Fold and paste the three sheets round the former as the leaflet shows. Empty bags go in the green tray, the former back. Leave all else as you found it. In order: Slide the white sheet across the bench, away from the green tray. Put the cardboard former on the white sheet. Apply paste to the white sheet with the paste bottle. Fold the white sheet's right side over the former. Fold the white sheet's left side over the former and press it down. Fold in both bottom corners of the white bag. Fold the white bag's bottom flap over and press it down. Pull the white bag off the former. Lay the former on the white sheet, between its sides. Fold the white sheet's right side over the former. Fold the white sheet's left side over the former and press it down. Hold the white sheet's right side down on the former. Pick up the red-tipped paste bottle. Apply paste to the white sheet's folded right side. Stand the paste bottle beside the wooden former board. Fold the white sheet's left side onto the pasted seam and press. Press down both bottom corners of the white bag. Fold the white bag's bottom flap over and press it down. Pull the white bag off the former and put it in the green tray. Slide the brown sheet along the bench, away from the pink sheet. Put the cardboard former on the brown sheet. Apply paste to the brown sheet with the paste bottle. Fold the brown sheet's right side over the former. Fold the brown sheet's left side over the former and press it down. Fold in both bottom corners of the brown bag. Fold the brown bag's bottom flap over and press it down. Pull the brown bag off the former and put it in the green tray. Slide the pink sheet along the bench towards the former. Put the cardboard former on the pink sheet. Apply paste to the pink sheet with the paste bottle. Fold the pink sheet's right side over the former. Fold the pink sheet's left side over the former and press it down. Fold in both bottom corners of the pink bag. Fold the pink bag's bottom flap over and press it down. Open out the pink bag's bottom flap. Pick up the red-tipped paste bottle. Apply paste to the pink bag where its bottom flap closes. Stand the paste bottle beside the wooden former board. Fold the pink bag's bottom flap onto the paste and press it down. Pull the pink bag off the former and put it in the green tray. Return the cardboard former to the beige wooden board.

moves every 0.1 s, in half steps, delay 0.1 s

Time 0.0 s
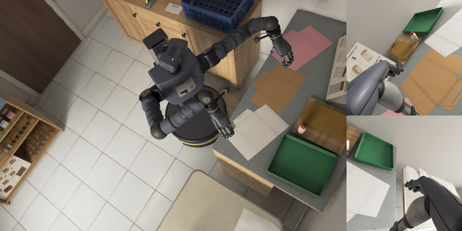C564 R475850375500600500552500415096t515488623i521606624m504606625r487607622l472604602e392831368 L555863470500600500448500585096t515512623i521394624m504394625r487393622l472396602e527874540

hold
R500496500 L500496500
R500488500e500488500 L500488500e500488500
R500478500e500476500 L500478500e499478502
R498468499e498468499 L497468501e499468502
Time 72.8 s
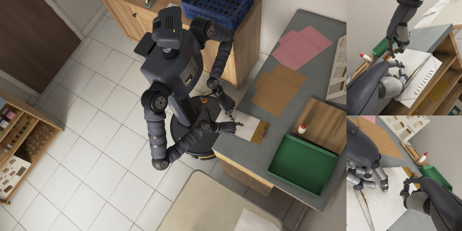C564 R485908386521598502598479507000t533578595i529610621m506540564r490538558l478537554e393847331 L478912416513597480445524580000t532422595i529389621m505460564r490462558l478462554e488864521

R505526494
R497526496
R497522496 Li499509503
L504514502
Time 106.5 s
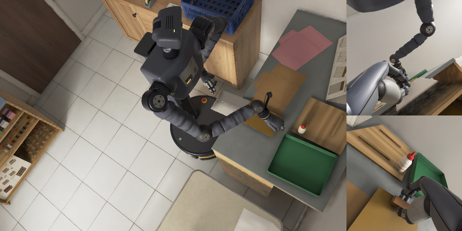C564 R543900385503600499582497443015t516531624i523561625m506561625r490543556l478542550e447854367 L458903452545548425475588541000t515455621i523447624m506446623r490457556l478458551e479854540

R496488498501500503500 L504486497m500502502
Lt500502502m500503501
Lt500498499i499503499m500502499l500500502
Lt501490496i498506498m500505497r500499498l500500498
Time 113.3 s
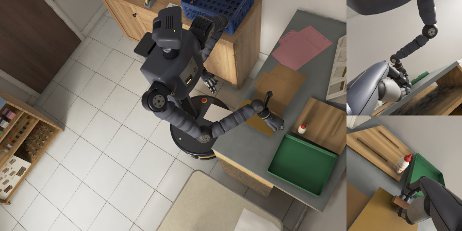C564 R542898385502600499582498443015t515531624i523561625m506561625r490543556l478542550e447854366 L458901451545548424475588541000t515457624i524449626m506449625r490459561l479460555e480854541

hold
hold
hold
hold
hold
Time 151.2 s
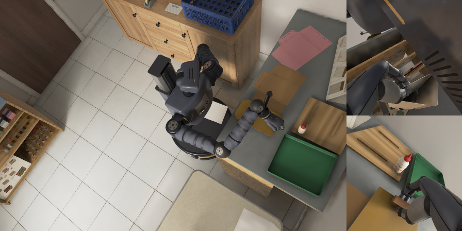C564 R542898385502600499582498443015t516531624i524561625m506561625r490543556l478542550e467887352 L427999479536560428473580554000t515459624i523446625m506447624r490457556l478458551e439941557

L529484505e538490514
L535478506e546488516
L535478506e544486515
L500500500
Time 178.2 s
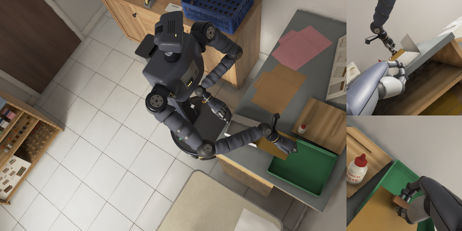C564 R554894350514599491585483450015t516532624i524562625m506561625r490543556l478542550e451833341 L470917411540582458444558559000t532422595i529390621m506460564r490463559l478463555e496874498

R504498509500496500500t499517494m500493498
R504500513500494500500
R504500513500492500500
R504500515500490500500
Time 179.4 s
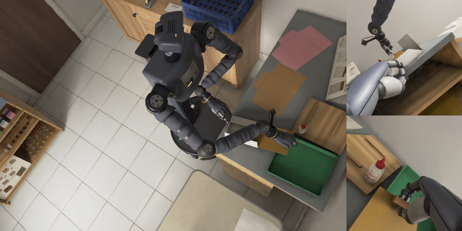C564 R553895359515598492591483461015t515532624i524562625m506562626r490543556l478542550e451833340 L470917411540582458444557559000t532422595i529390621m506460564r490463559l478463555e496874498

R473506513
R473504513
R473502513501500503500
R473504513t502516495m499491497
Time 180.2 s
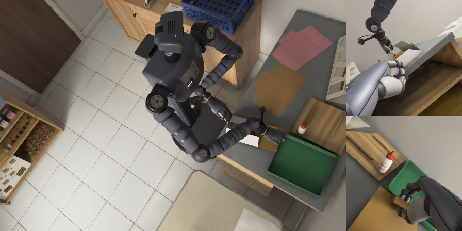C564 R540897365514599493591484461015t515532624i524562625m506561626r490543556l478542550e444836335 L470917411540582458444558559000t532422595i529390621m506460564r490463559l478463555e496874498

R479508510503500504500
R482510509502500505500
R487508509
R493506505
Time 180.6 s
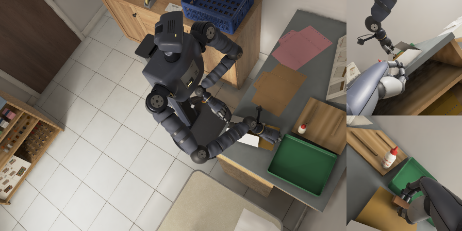C564 R537899367512599494591487461015t515532624i524562625m506561626r490543556l478542550e443836335 L470917411540582458444558559000t532422595i529390621m506460564r490463559l478463555e496874498

hold
hold
hold
R495506502503500504500
R492512503
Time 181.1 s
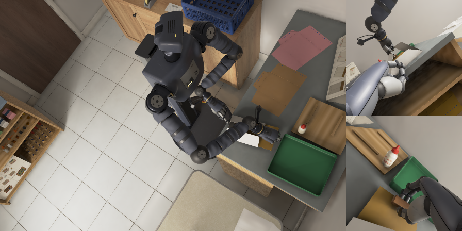C564 R536899367511599494591488461015t515532624i524562625m506561626r490543556l478542550e442837335 L470917411540582458444557559000t532422595i529390621m506460564r490463559l478463555e496874498

R489516504504500506500
R487518504504498506500
R489516504504498506500
R491514504504500506500t501513496i499494498m500494497
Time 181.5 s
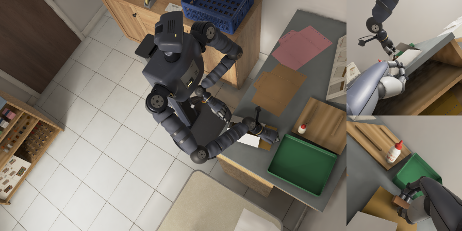C564 R534903368507600497592492461015t515532624i524562625m506561626r490543556l478542550e442838335 L470917411540582458444557559000t532422595i529390621m506460564r490463559l478463555e496874498

R496512504502500505500t500504499i500498499m500498499
R496508503t500499500i500501500m500501500
Rt500498500i500502500m500502500
Rt500497500i500503500m500503500
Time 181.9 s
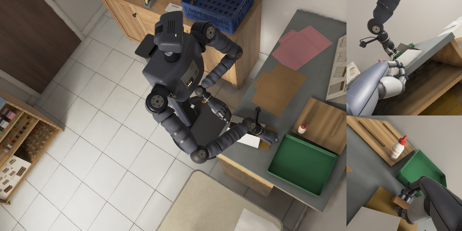C564 R532905369504600498592496461018t515530624i524563625m506563626r490543556l478542550e442838336 L470917411540582458444557559000t532422595i529390621m506460564r490463559l478463555e496874498

Rt500496500i500504500m500504500
Rt500492500i500508500m500509500r500498504l501498504
R500494500t500494500l501497504
R500488500r500498507l500499504
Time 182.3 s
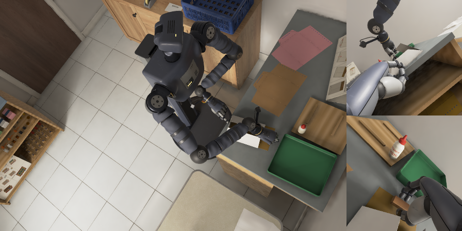C564 R532905369504600498592496461031t515524624i524569625m506570626r490542558l478541552e442838335 L470917411540582458444557559000t532422595i529390621m506460564r490463559l478463555e496874498

R500472500r500499504l500500502
R500458500m501500499l500500502e504476488
R500454500r500500502e504472487
R499462502r500500502l500500502
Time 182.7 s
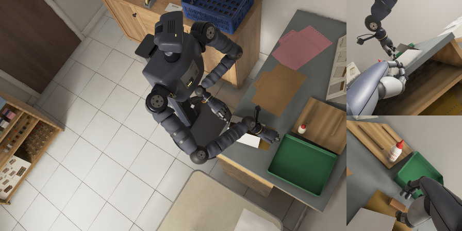C564 R532900369504600498592496461036t515522624i524572625m506573626r490541562l478540556e442836334 L470917411540582458444558559000t532422595i529390621m506460564r490463559l478463555e496874498

R500478500r500500502
R500492500r500500502l501500502
hold
hold
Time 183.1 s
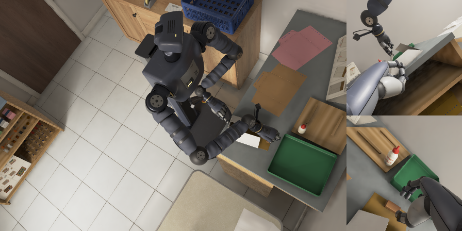C564 R532894369504600498592496461036t515522624i524572625m507572625r490541565l478540558e442833333 L470917411540582458444557559000t532422595i529390621m506460564r490463559l478463555e496874498

Rl500500501 L500498500
R500490500e500488500 L500490500e500488500
R500474500e500474500 L500476500e500474500
R500464500e500464500 L500466500e500464500
R500468500e500468500 L499468502e500466500
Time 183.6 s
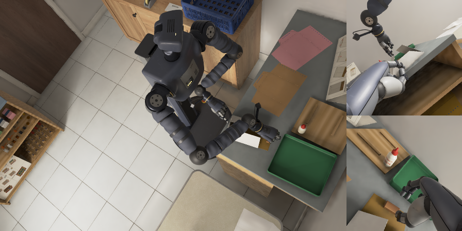C564 R532890369504600498592496461036t515522624i524572625m507572625r490541566l478539559e442828333 L470913411540582458444557559000t532422595i529390621m506460564r490463559l478463555e496869498

R500480500e500480500 L500480500e500478500
hold
hold
hold
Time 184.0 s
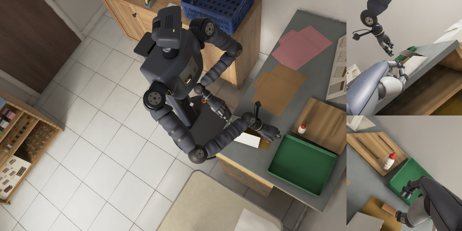C564 R532887369504600498592496461036t515522624i524572625m507572625r490541566l478540559e442825333 L470910411540582458444558559000t532422595i529390621m506460564r490463559l478463555e496866498

hold
R477496488500496500500 L487482509504492504500
R454494477500492500500 L478462518510486512500
R432494466499490497500 L489452521514488516500
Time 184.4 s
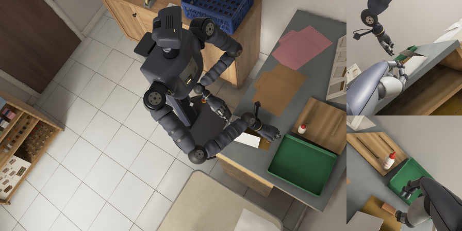C564 R530887368504600498593496462036t515522624i524572625m507572625r490541566l478540559e440825331 L469908412539583460441556559000t532422595i529390621m506460564r490463559l478463555e495867498

R420494462500488496500 L516450526520494519500
R417494461499486497500e410478452 L552454526522502522500e558462531
R417494461499484497500e407472458 L580458522522510522500e585440536
R419500466501482498500e403476465 L589468505522514522500e587432528
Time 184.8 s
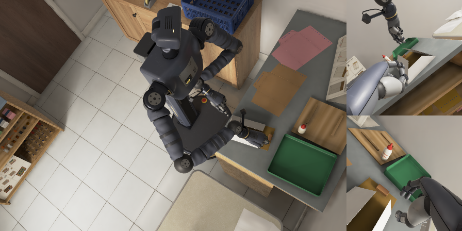C564 R512885359507600498596493473036t515522624i524572625m507572625r490541566l478540559e418821319 L474897419526594476432535564000t532422595i529390621m506460564r490463559l478463555e505860505

R417508474501480498500e403480474 L583478486522514522500e577436512
R417520483500476496500e407484485 L570488472520510519500e559448494
R420534494499474493500e414490493 L554496469515508514500e541462485
R433536500499474493500 L530500479509504509500
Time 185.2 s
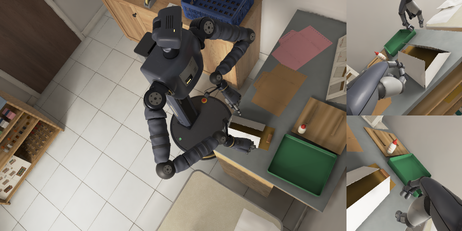C564 R496887354510600499599490486036t515522624i524572625m507572625r490541566l478540559e402818315 L489893417511599488434516573000t532422595i529390621m506460564r490463559l478463555e516850506

R449530504500478496500 L512502495
R471516504501488498500
R490506502
L500500500
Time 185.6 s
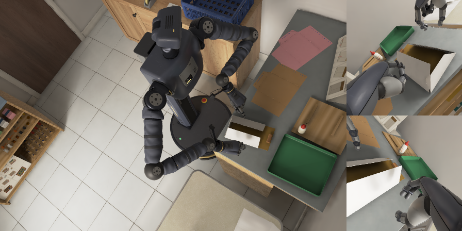C564 R484893354514599500599486502036t515522624i524572625m507572625r490541566l478540559e390817315 L493894414507599492435510575000t532422595i529390621m506460564r490463559l478463555e519847505

R502500501
Ri500501500
Rt515507501i500511501m500505502r500499501
Rt540525493i502533497m500521504r500497515l501499507
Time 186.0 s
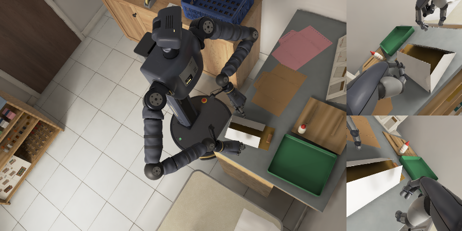C564 R484893354513599501599487502036t515522624i524572625m507572625r490541566l478540559e390817315 L493894414507599492435510575000t532422595i529390621m506460564r490463559l478463555e519847505

Rt551545478i502555484m499556495r497523547l497507530
Rt537559462i502553477m498569479r493575548l487542544
Rt503561455i500534479m498554474r493605513l479576523
Rt491539470i500516486l484574495
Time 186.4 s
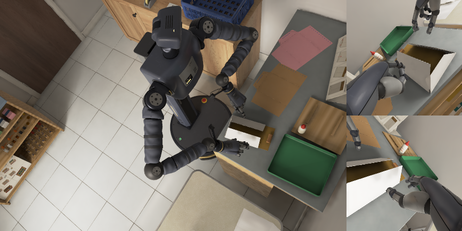C564 R485893354513599501599487502046t572574597i527632608m506637616r485585621l469560601e390817315 L493894414507599492435511575000t532422595i529390621m506460564r490463559l478463555e519847505

Rt487517488i500504496m499505496r500527486l493533490
Rt493502501i501497503m499490509r500501498l499509493
Rt494494509i502491508m500446523r501471516l500492506
Rt489486515i502480515m501402498r504423507l508458511
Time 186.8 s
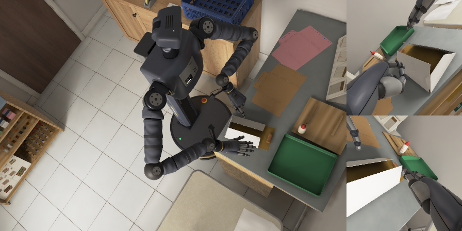C564 R485893354513599501599487502027t559601576i527639602m504648608r483637605l458614593e390817315 L493894414507599492435511575000t532422595i529390621m506460564r490463559l478463555e519847505

Rt481481516i502477515m501406455r507403468l517425488
Rt478484510i501481511m500446442r506431443l517434459
R500500500t485490505i500489506r503477449l514468453
Rt494496500i500495502l505496472
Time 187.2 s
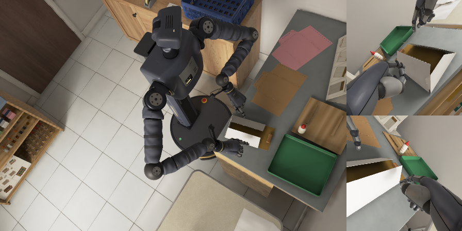C564 R484893354513599501599487502000t536582594i529613620m505540574r490536573l477537572e390817315 L493894414507599492435511575000t532422595i529390621m506460564r490463559l478463555e519847505

Rt499498500m500500493r500502493
Rt500498500m500501495r500500497l500501497 L496500498
Rr500500498 L472500488496494496500
Rt500499500 L445504479491488491500
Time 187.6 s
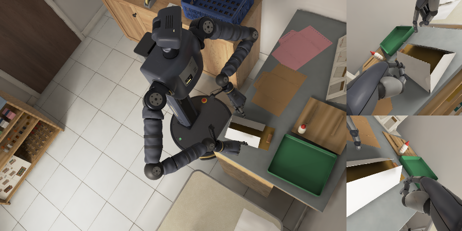C564 R484893354513599501599487502000t533579594i529610621m506540565r490538560l478537555e390817315 L493894414507599492435511575000t532422595i529390621m506460564r490463559l478463555e519848504

L429506471488486487500
L423508466487484487500e435562434
L433512464487482487500e435552434
L450516466489482486500e438540444
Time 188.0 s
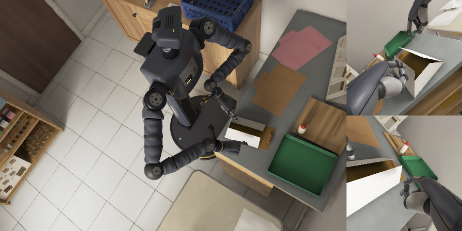C564 R484893354513599501599487502000t533578594i529610621m506540564r490538559l478538555e390817315 L477895406517597484428524565000t532422595i529390621m506460564r490463559l478463555e503863489

L464522473491486487500e449530459
L475526479492490489500e461520471
L486530488495494493500e475512487
L493532496496498496500e487506500
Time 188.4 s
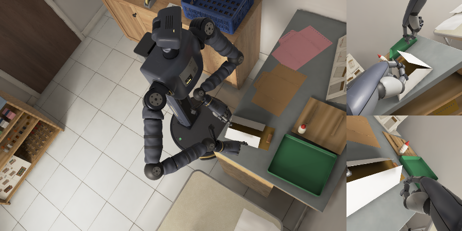C564 R484893354513599501599487502000t533578594i529610621m506540564r490538559l478538555e390817315 L471899401527594480424534556000t532422595i529390621m506460564r490463559l478463555e495867483

L492528503
R502502501500498500500 L488520505498500499500
R513508504500494500500 L485510508
R524516510500492500500 L481502511
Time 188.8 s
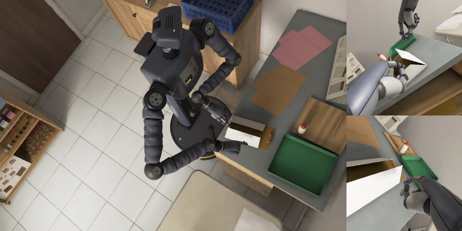C564 R485893354513599501599487502000t533578594i529610621m506540564r490538559l478538555e391817315 L469905401530593478425537554000t532422595i529390621m506460564r490463559l478463555e492869483

R530524515500490500500 L479500510
R530528520500490500500 L483500507e483508507
R525530526 Le487506507
R516532530501498498500 L497500501
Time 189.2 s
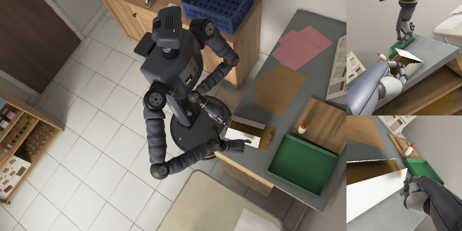C564 R491898357513599502599487509000t533578594i529610621m506540564r490538559l478538555e398820316 L465905403530593478425537554000t532422595i529390621m506460564r490463559l478463555e489870484

R512536526
R509542518
R505540512498500499500
R501534507
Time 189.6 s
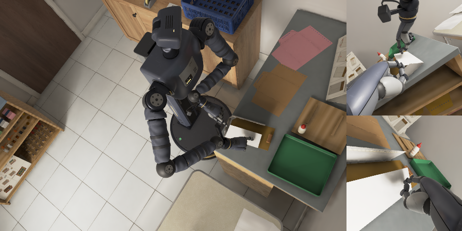C564 R494906363514599502599486510000t533578594i529610621m506540564r490538559l478538555e402828319 L465905403530593478425537554000t532422595i529390621m506460564r490463559l478463555e489870485

R497524501
R496514498i500499501
R495512497
hold
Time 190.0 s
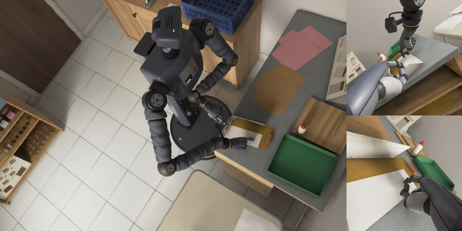C564 R494911364515599502598485510000t533578594i529612620m506540564r490538559l478538555e402832321 L464905403530593478425537554000t532422595i529390621m506460564r490463559l478463555e489870484

Ri499496502
Ri499495502
Ri499495502
Ri499495502
Ri499494502 L503500499
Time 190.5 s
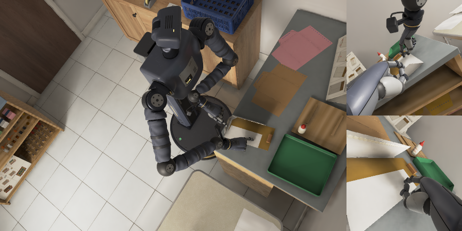C564 R494911364516599502598484510000t533578594i529612620m506540564r490538559l478538555e401832321 L464905403530593478425537554000t532422595i529390621m506460564r490463559l478463555e489870484

hold
Ri499493502
R498510499499500506500
Ri499493503
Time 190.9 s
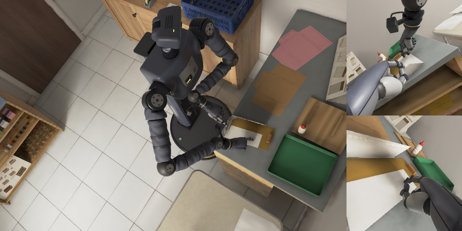C564 R494911364516599502598484510000t533578594i529612620m506540564r490538559l478538555e401832321 L465905403530593478425537554000t532422595i529390621m506460564r490463559l478463555e489870485

hold
Ri499493503 L495502502
Ri499492503 L483506507
L474512512e466512519
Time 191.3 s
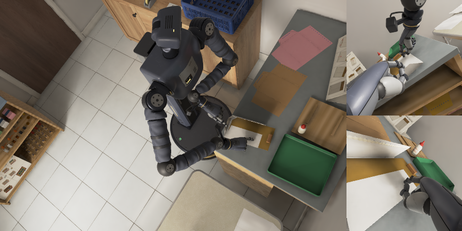C564 R494911364516599502598484511000t533578594i529611621m506540564r490538559l478538555e402832321 L464906403530593478425537554000t532422595i529390621m506460564r490463559l478463555e488870485

R496510498i499492503 L471520512e454516529
Ri499492503 L474526512e455514531
L482532509e466508523
Ri499491503 L488530505e480504512
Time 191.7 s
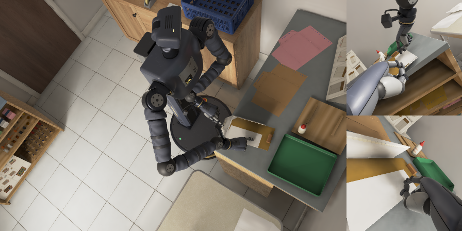C564 R494911364516599502598484511000t533578594i529611621m506540564r490538559l478538555e402832321 L457912406530593478425537554000t532422595i529390621m506460564r490463559l478463555e478873491

L495520502
L501502498
L509482496
L517470493
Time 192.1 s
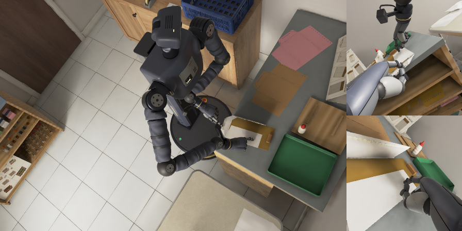C564 R494911364516599502598484511000t533578594i529610621m506540564r490538559l478538555e402832321 L457912406530593478425537554000t532422595i529390621m506460564r490463559l478463555e478874491

L526466488
L529464488
Ri500491503 L529462492502500501500
L527462509504502504500e532490507
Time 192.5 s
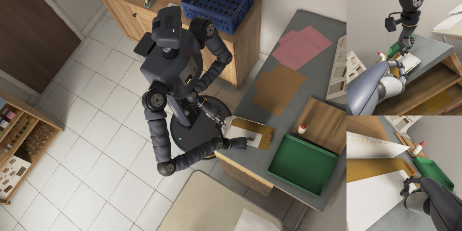C564 R494911364516599502598484511000t533578594i529610621m506540564r490538559l478538555e402832321 L463904404529593478425537555000t532422595i529390621m506460564r490463559l478463555e481873491

L529464532505508507500
L532472556507512508500
L541482579509518509500e567460585
Ri498491503 L551488577508520511500e579442591
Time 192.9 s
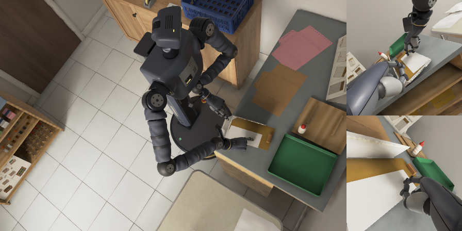C564 R494911364516599502598484510000t533578594i529610621m506540564r490538559l478538555e402832321 L470898416522596481428529563000t532422595i529390621m506460564r490463559l478463555e493867503

L563492556508518511500e578434577
L576496522509516509500e572434552
L589498488510514507500e570438522
Ri499491502 L593498471510512507500e563442505
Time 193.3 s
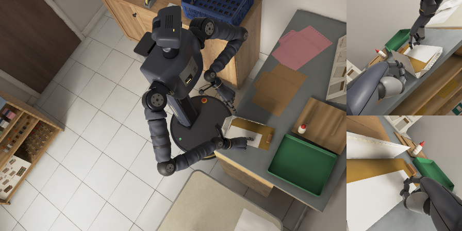C564 R494911364516599502598484510000t533578594i528610621m506540564r490538559l478538555e402832321 L483897423514598484435521573000t532422595i529390621m506460564r490463559l478463555e506856514

L589500469507510508500e554448500
L566498480504508506500
Ri499490503 L530498490
Ri499489503 L505500498502500501500
